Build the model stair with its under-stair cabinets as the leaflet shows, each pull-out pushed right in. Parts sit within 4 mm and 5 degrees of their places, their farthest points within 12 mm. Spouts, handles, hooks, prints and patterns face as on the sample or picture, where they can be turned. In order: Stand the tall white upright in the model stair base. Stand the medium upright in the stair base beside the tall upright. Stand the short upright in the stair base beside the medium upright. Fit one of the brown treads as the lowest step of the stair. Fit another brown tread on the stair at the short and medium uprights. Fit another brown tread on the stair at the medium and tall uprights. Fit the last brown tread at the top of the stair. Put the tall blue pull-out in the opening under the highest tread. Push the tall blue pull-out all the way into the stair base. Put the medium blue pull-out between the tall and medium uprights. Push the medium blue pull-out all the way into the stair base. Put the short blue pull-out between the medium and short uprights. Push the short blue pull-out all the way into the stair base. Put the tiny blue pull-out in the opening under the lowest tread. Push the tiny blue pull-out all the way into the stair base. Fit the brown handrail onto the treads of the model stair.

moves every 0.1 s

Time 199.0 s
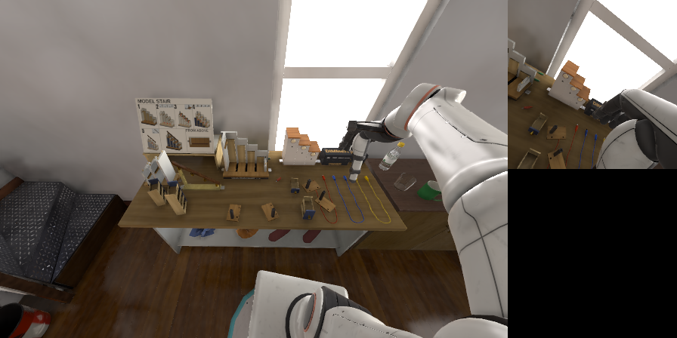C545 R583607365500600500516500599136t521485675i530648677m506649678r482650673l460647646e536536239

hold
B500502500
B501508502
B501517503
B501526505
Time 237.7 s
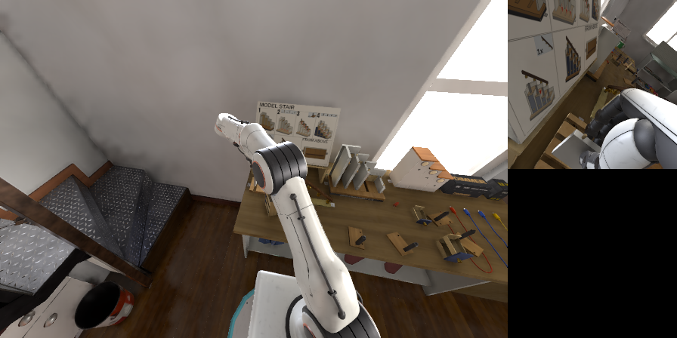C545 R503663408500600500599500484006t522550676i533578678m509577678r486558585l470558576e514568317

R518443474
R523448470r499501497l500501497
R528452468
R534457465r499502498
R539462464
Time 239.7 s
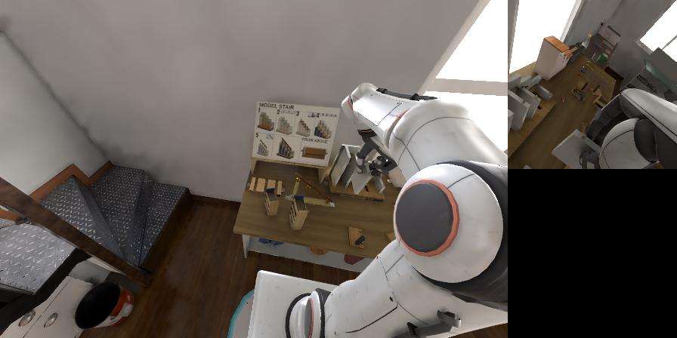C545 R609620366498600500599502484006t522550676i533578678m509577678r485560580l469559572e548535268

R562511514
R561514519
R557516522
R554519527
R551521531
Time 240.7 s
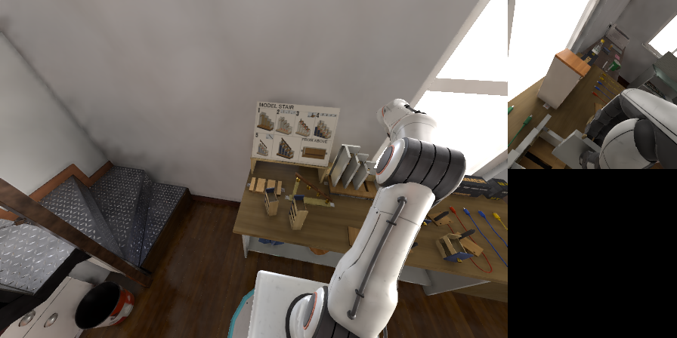C545 R657644396498600499599502484006t521550676i533578678m509577678r486561580l469559572e575562310

R506530526
R501516514
R500505505501500498500
hold
hold
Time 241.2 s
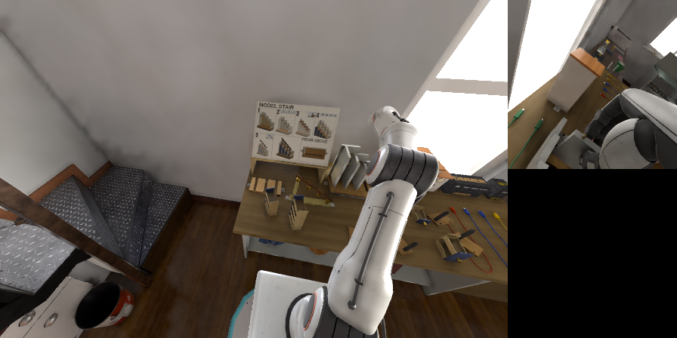C545 R660654405500600499599500484006t521550676i533578678m509577678r486561580l469559572e578569316

R500499499501500500500
hold
R499500500501499500500
R497501504500497500500
R497502506500496500500
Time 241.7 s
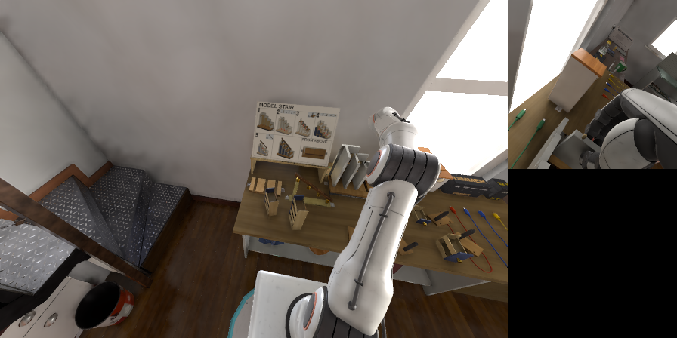C545 R660655406500600500599500486006t521550676i533578678m509577678r486561580l469559572e577569316

R498503507
R498504504
R497504501
R497505500
R498507499
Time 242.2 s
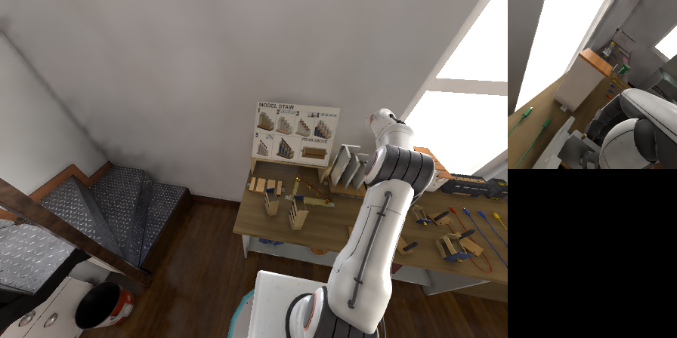C545 R659657408500600500599500488006t521550676i533578678m508577678r486561580l469559572e577571318

R499510499
R500511500
R499513501499501500500
R499518502498501500500
R498525502498500500500t503525491m500488494
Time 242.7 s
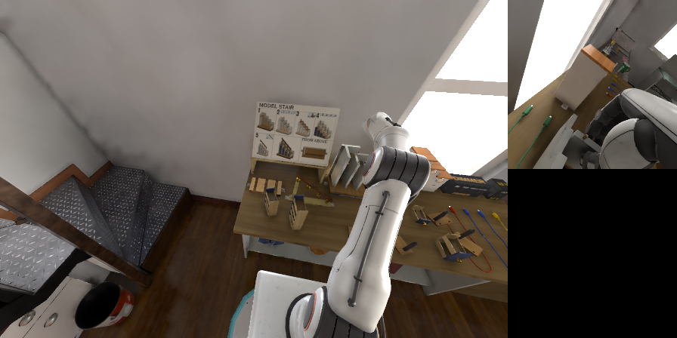C545 R659661409501600500599499487006t520550676i533578677m508577677r486561580l469559572e578573320

R498529501
R498522501
R497520501499500501500
hold
hold
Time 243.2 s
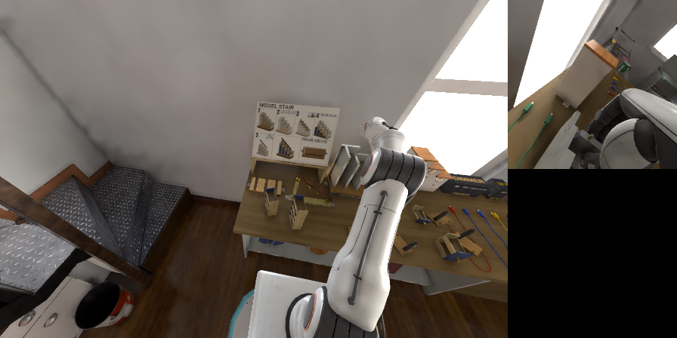C545 R660666410501600499599498487006t518549676i533576677m510576677r486561580l469559572e579575321

R496516501499503501500
R495517502499506501500
R495519502498505501500
R496522502
R496524502
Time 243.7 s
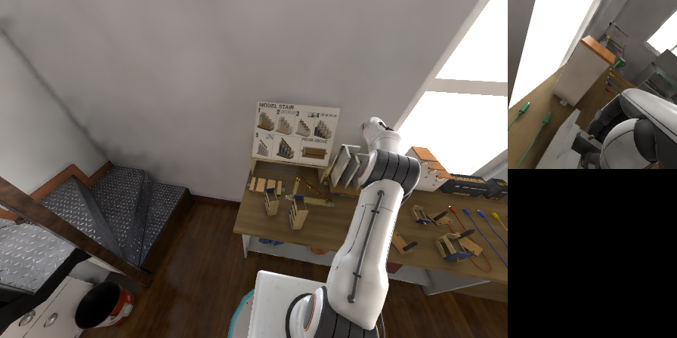C545 R659668410502600499598498481006t518550676i533576677m510577677r486561580l469559572e579578323

R496525501
R496525501
R497525501
R497526501
R496526501
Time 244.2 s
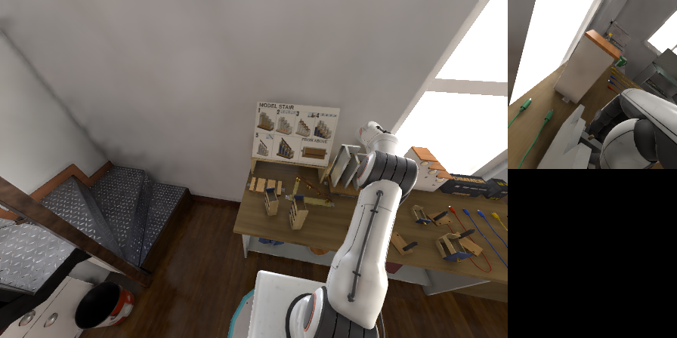C545 R659673410502600499598498481006t518550676i533576677m510577677r486561580l469559572e579579324

R496526501
R496528501
R496530501
R494531500
R494529499
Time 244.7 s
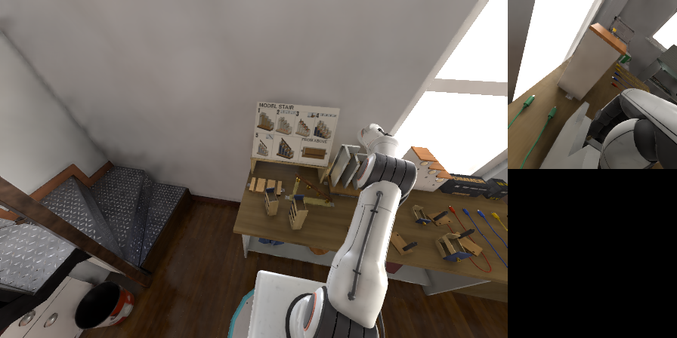C545 R660677410498600499598502481006t518549676i533576677m510577677r486561580l469559572e581582325

hold
hold
R496510499499500499500t503513497i499495499m499494498
R499500499500500500500t500499500i500499500m500499500
R500498499i500501500m500501500
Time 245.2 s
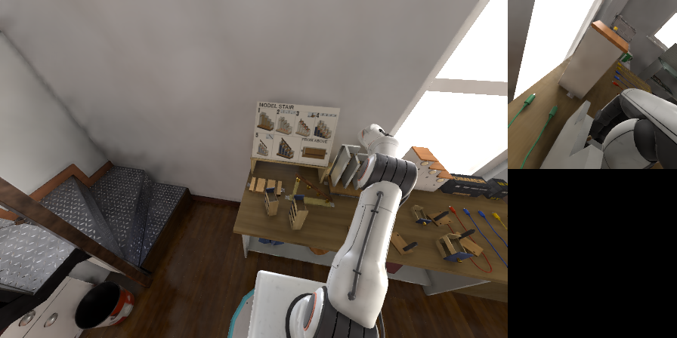C545 R660678409497600500598503481007t518548677i533576677m510577677r486561580l469559572e581582324

R500496499t500499499i500502499m500501499
R499487499t500499499i500502499m500502499
R500476498t500498500i500503500m500503500
R503463495500495499500t502493500i500510501m500512501r500500504l501498504
R506459488500489500500t503487500i501516501m500516501r500499506l500498505
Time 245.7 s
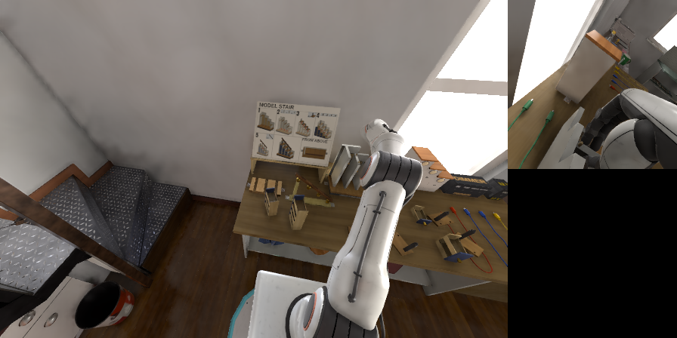C545 R660671409498600500598502482014t518544677i533579677m510580677r486561580l469559572e580577321

R505462479500486501500t504487499i501514501m499514500r500495507l501498509
R498474471500485501500t502496500i501509501r500497508l501498506
R487489467500483501500t501502500m499503500r500500505l500500504
R476500466500482500500r500501505l500500502
R470507465500482499500t500503500r500500503l501500503
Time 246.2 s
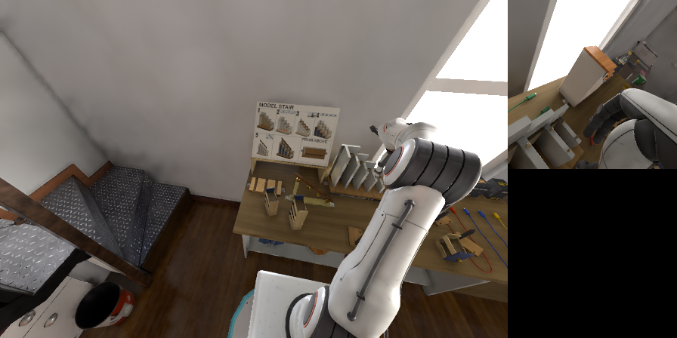C545 R658658396497600499599503511039t521535676i534595678m509596677r486558590l469556582e574556303

R467511463501482499500l501500502
R468512464501484499500r500499502l501500502
R475509469500489500500l500500501
R483505477500494500500r500500501
R493502488
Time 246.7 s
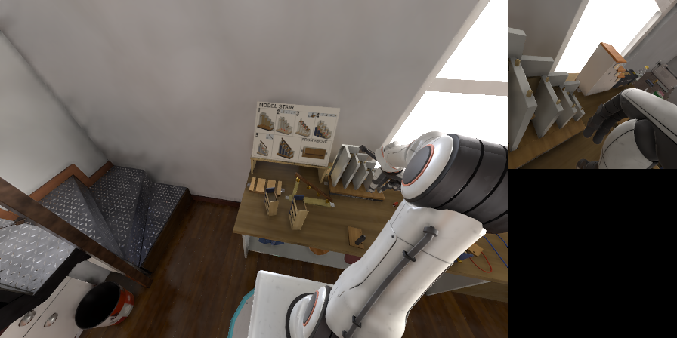C545 R644662378500600500592500538038t522537676i534595678m509596677r486557594l470556585e565543287

R498501495499499501500
hold
hold
R500501500
R500506500e501507501
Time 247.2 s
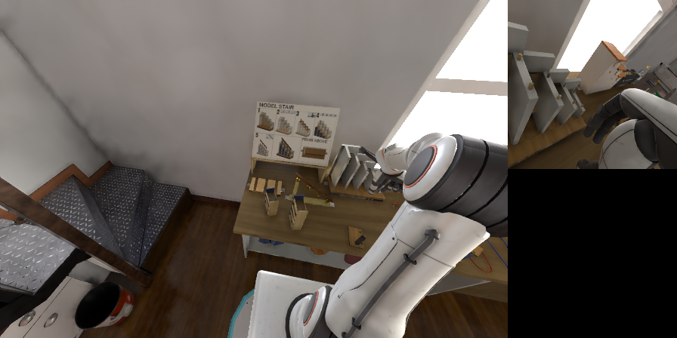C545 R643663376499600499592501540038t522537676i534595678m509596677r486557594l469556585e565543286

R499514499e500515500
R499521499e500521500
R500525499e501523502
R500525499e501522502
R500521499e500521500
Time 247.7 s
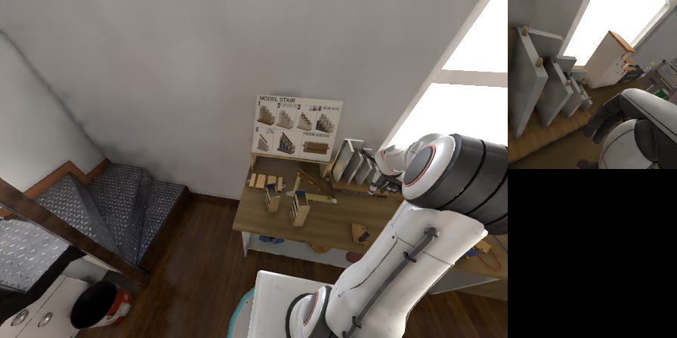C545 R643665376499600499592501540038t522537676i534595678m509596677r486557594l469556585e566543287

R499518499e499521499
R499516499e499521498
R499510499e498515498
hold
hold
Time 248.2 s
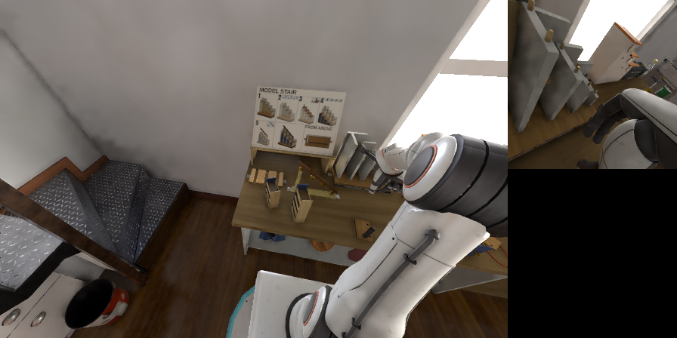C545 R643663376499600499592501540038t522537676i534595678m509596677r486557594l469556585e565543286

hold
hold
hold
Rt500498501i500503501m500499500
Rt499488502i498516503m499489494
R500499500t499469503i494534503m498470468
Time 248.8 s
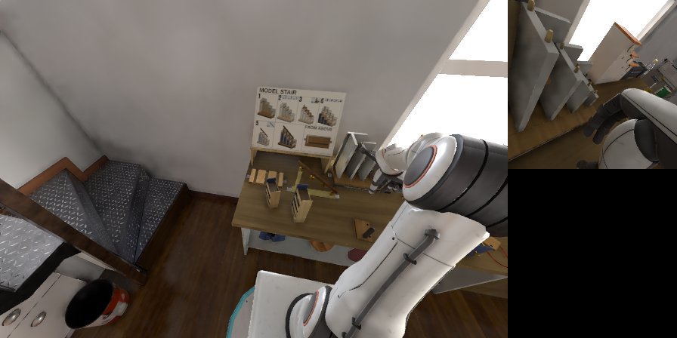C545 R643663376499600499592501540042t521534677i534600680m509594676r486557594l469556585e565543286

Rt500460501i493539500m499468445
Rt501461497i491533496m500482443
Rt501475495i493521494m501494466
Rm501500483
Rm501499492
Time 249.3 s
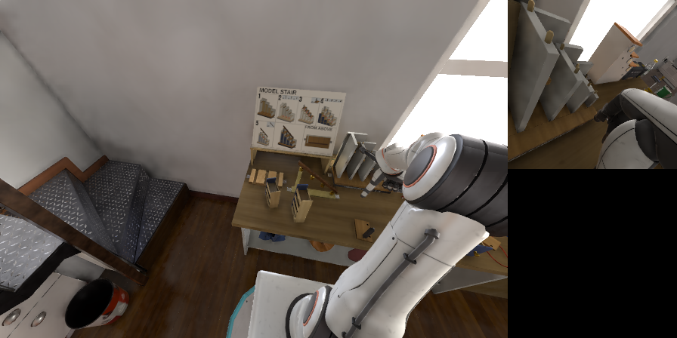C545 R643663377499600499592501540096t522485675i523644678m508562611r486557594l469556585e565543286

hold
R499499497t500508502i499500500
R494493487500496500500t500514502i499495500
R488487475500490500500t500517502i499491500
R484482468500486500500t500512500i500491499
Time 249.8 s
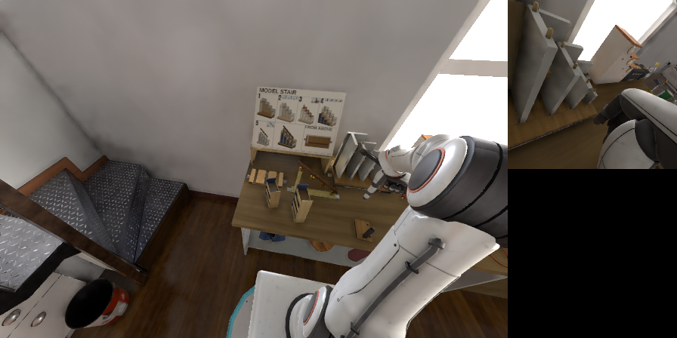C545 R641661373499600499590501544084t522495677i522638679m509562606r486557594l469556585e562540280

R484481467500484501500t499510499i500495498
R485483470500485502500t499510500i500494499
R487485474500487502500t500512500i500490500
R487487478499488501500t500512500i500488500
R488488479499488501500t500510500i500488500
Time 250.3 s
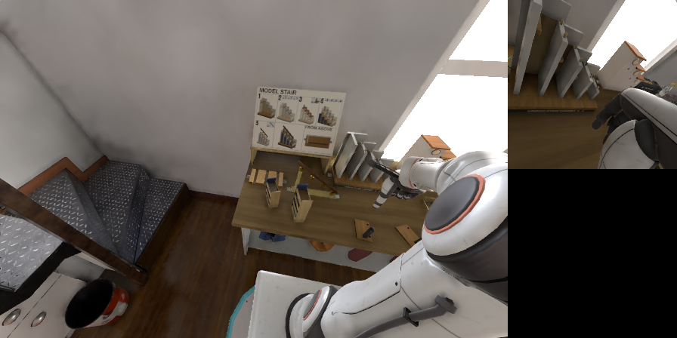C545 R634652357499600499576501565059t521512677i522624678m509562606r486557594l469556585e552535264

R487489479500487501500t500509500i500488500
R487488479500487501500t500509500i500488500
R486488477500487501500t500509500i500488500
R484489476500486501500t500509500i500488500
R482491473500485501500t500509500i500489500
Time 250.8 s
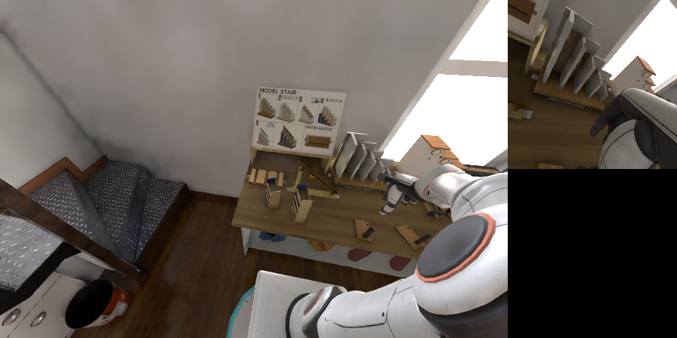C545 R626646344500600499556501583033t521528677i522603678m509562605r486557594l469556585e542534254

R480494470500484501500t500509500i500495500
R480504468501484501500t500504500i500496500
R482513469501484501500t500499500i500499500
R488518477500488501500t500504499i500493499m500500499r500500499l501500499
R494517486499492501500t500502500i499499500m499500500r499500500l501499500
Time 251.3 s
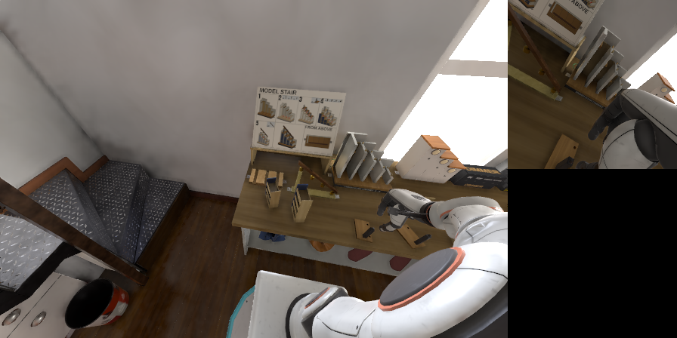C545 R617649329501600501531499595023t521535677i522596678m509562605r486557594l470556585e533535249

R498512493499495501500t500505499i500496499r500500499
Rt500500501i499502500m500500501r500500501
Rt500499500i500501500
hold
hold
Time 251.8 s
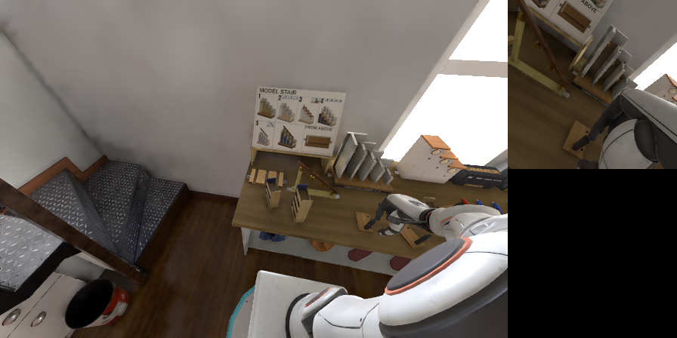C545 R616652327500600500527500596020t521537677i522595678m509562606r486557594l470555585e535535250

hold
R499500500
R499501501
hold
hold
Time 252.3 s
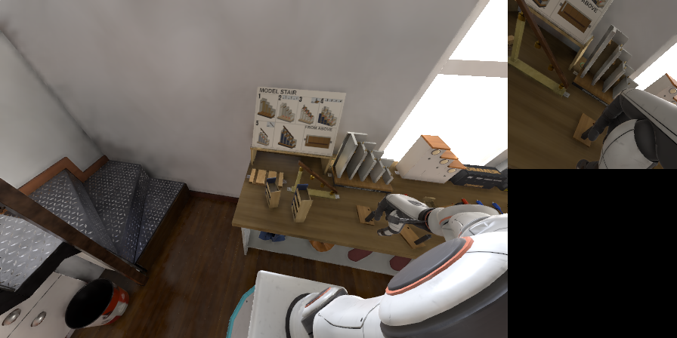C545 R616652327500600500527500596021t521537676i522595678m509562606r486557594l470555585e535535250

hold
R507496513500499500500
R514493527499498500500
R520493538499497500500
R522496541501496500500
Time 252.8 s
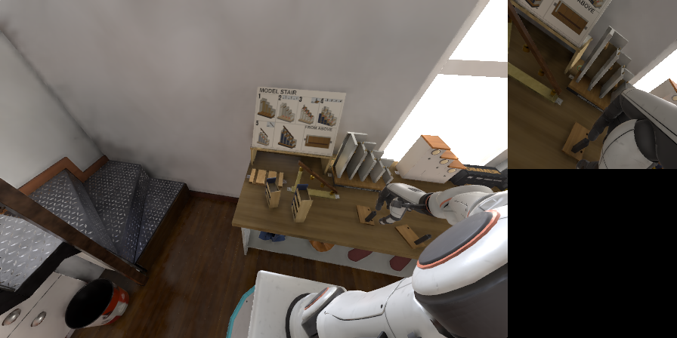C545 R621650337500600499524501597021t521536676i522595678m509562606r486557594l470555585e544534255

R517502531
R509506517501498500500
R503504506
hold
R499500499
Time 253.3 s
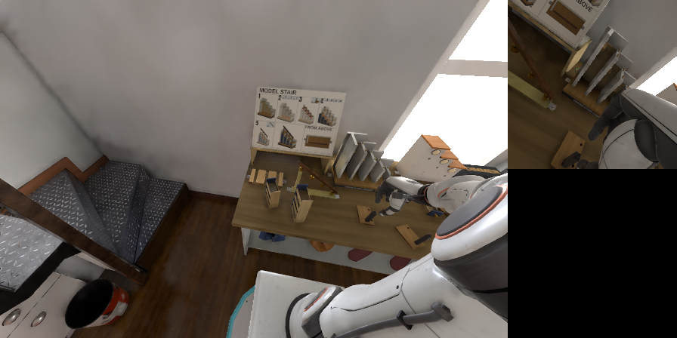C545 R626652346499600499520501598021t521536676i522596678m509562606r486557594l470555585e552535261

hold
hold
hold
R500508500501501500500t500505500i499496500
R500519500
R500527500i500495500
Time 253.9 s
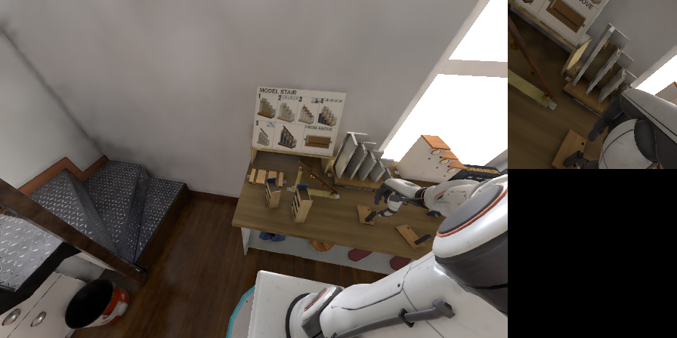C545 R626656346499600500521500598016t521540676i521593678m509562606r486557594l470555585e554535262

R500529500t500504500i501495500
R500527500t500504500i501495500
R500520500501500499500i500495500
R500510499t500504500i500495500
R499503499t500504500i500495500
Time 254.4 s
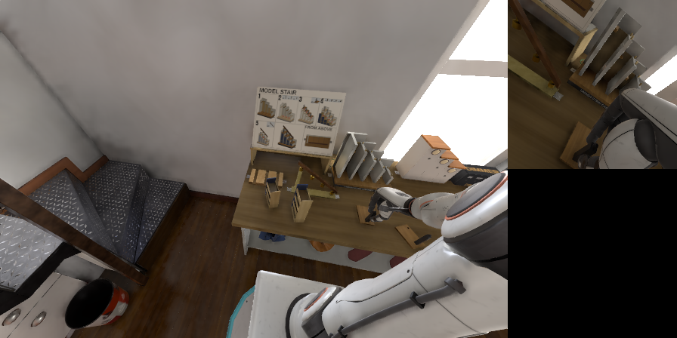C545 R626668346500600500521500598008t521545676i522587678m509562606r486557594l470555585e560537266

Rt500504500i501495500
Rt500504500i501495500
Rt500504500i501495500
Rt500501500i500498500r500500499
Rt501507498i501492497m500500498r500501498l500501498
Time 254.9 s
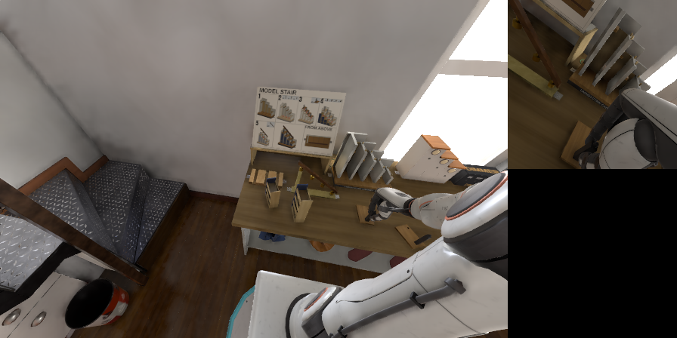C545 R626668346500600501521499598001t522549677i523581679m509562606r486557594l470555585e560537266

Rt501515495i502485494m500499495r500500496l501500496
Rt502520493i503481492r500500496l501501496
Rm500500495r500500496l501501496
Rt502520494i504481493m500500495r500500496l501501496
R499494500i503481493r500500496
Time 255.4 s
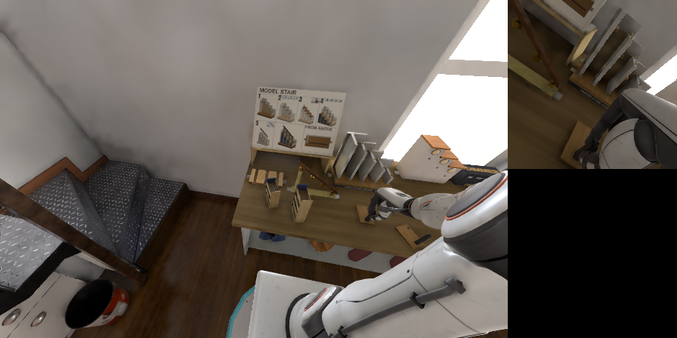C545 R626668346500600501521499598000t522550676i523580678m509562599r486557588l470557579e560537266

R499487503m500500496r500501496l500501497
R498480514t502519494m500500496r500501496l500501497
R497478524
R498481526499499500500m500500496r499501496l500501497
R498487521
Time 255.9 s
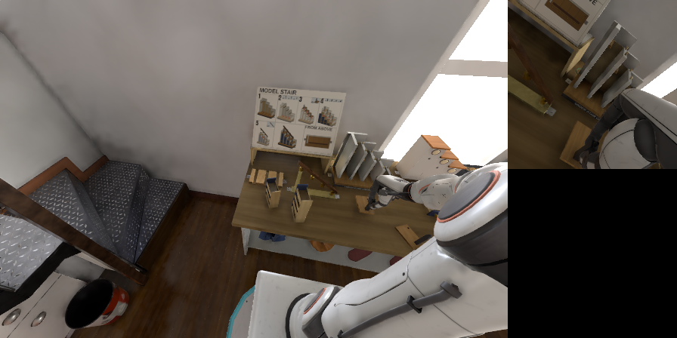C545 R626658356500600500521500598000t521551676i523580678m509562593r486558582l470558574e558536266

R498493511m500501497r499501497l500501498
Rm500501497r500502498l500501498
hold
hold
R500500500501500500500m500501499r499502499 B500496500
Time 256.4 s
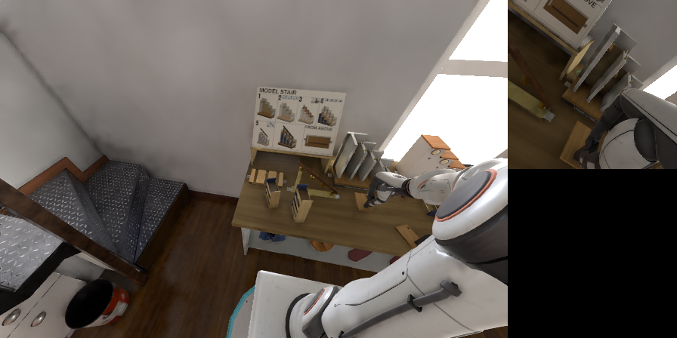C545 R625657358500600500521500598000t521551676i523580678m509563589r486560580l469559572e558536267

B500486500
B500472500
B499458500
B499448501
B499442501
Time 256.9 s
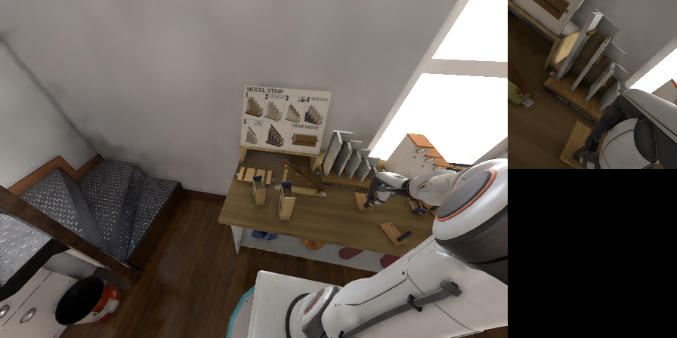C545 R625657358501600501521499598000t521551676i523580678m509564589r485561579l469559572e555536268

B499440500
R500499499 B499443500
B499450500
B500461500
R498499500500500499500 B500474500
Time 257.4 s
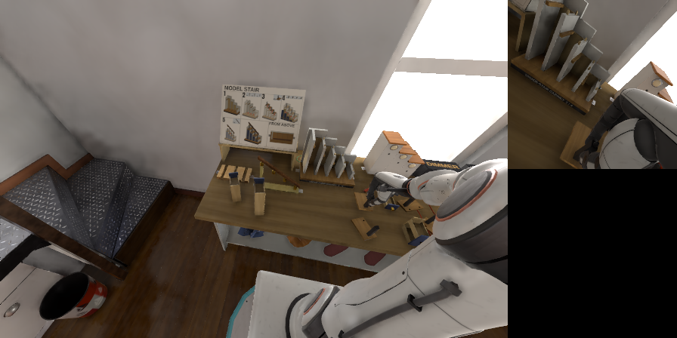C545 R625658358500600501521499598000t521551676i523580678m509564589r485561579l469559572e556536267

B500489500
hold
hold
hold
hold
